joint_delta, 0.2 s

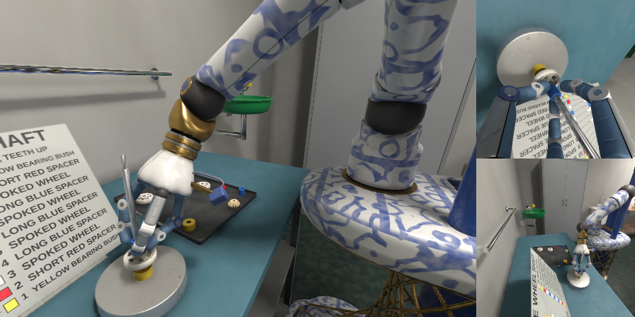R joints -88 47 -58 114 95 48 -98, 410 415 96, 17 51 -85, 29 79 53, 22, tips 0 -18 146, 15 8 146, -20 9 147. Torso joints 537. Base. Camera 147 603 338, 41 -85 -34, -90 -44 1

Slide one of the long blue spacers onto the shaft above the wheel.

R501500500499501501500501t500500500i500500500m500501499 B500500500
